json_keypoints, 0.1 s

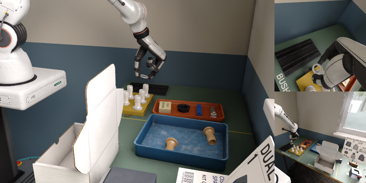R 527 285 111, -28 -1 -96, 79 57 -23, 22, tips 21 35 177, 22 93 178, 9 64 89, -14 60 79, -31 59 72. Base. Camera 866 -813 478, -30 88 -36, 95 33 0
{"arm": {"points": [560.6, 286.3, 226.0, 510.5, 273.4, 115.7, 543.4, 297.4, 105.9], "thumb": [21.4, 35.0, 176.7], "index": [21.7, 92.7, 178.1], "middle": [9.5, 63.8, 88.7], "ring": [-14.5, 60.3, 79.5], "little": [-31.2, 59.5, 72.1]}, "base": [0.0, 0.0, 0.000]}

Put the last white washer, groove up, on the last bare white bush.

{"arm": {"points": [556.9, 269.6, 229.0, 510.2, 263.5, 117.8, 533.0, 275.2, 110.8], "thumb": [22.4, 45.9, 174.7], "index": [22.7, 84.0, 176.0], "middle": [9.5, 63.8, 88.6], "ring": [-14.8, 60.4, 79.4], "little": [-30.4, 59.0, 72.5]}}
